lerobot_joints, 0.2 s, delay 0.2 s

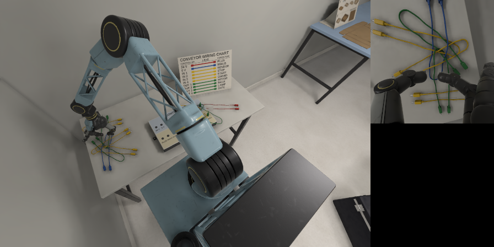R joints 2 61 35 95 -40 42 -9, 682 284 79, -10 5 -99, 49 87 -1, 23, tips 0 -24 158, 30 121 160, 0 22 160, -30 125 157. Torso joints 633. Base. Head -37 58. Camera -4 162 970, 43 -32 -85, -60 -80 0
{"j1.pos": 1.7, "j2.pos": 61.0, "j3.pos": 34.9, "j4.pos": 94.8, "j5.pos": -40.1, "j6.pos": 42.0, "j7.pos": -9.0, "grip.pos": 15, "thumb_x.pos": 0.0, "thumb_y.pos": -23.8, "thumb_z.pos": 158.2, "index_x.pos": 30.3, "index_y.pos": 121.5, "index_z.pos": 159.9, "middle_x.pos": 0.0, "middle_y.pos": 22.0, "middle_z.pos": 160.2, "ring_x.pos": -30.3, "ring_y.pos": 124.9, "ring_z.pos": 156.9, "t1.pos": 633.0, "forward.pos": 0.0, "left.pos": 0.0, "turn_left.pos": 0.0, "pan.pos": -37.0, "tilt.pos": 57.8}

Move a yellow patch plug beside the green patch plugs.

{"j1.pos": 1.2, "j2.pos": 57.2, "j3.pos": 29.0, "j4.pos": 99.2, "j5.pos": -36.1, "j6.pos": 35.3, "j7.pos": 10.9, "grip.pos": 15, "thumb_x.pos": 0.0, "thumb_y.pos": -24.8, "thumb_z.pos": 158.5, "index_x.pos": 30.3, "index_y.pos": 125.4, "index_z.pos": 155.9, "middle_x.pos": 0.0, "middle_y.pos": 21.9, "middle_z.pos": 160.3, "ring_x.pos": -30.3, "ring_y.pos": 124.9, "ring_z.pos": 156.9, "t1.pos": 632.5, "forward.pos": 0.0, "left.pos": 0.0, "turn_left.pos": 0.0, "pan.pos": -37.0, "tilt.pos": 57.8}
